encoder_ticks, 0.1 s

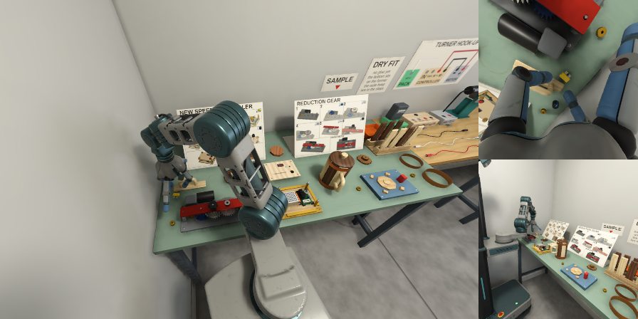R joints 8 -46 20 102 0 58 -27, 530 212 89, 0 0 -100, 42 91 0, 37, tips 0 -28 157, 125 0 137, 0 28 158, -125 0 138. Torso joints 574. Base. Camera 15 134 698, 65 -26 -71, -37 -93 0
2140,1529,2275,3206,2046,2712,1736,37,0,-28,157,125,0,137,0,28,158,-125,0,138,574,0,0,2048

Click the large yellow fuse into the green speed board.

2138,1531,2282,3203,2046,2707,1736,37,0,-28,157,125,0,138,0,27,157,-124,0,138,574,0,0,2048
